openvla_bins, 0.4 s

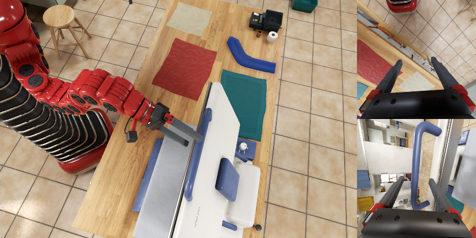R 35 59 669, 82 52 26, -44 26 86, 70. L -288 -686 1339, -3 43 90, -49 -79 36, 80. Camera 2096, 3 -43 -90

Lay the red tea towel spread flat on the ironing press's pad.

123 83 183 164 141 135 223 128 128 128 128 128 128 255
